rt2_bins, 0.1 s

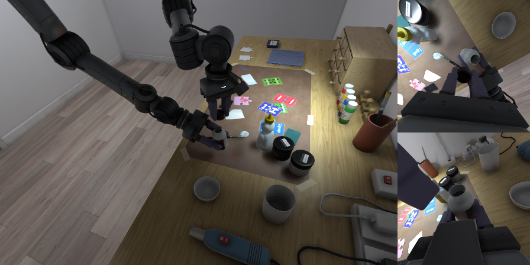R 546 56 81, 81 42 -41, 34 -91 -25, 45. L 526 72 175, 0 1 -100, -29 -96 0, 30. Base. Camera 878 -266 581, -58 41 -70, 65 76 -9

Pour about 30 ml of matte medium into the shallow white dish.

0 131 125 128 138 134 121 160 128 128 128 127 127 128 197 128 128 128
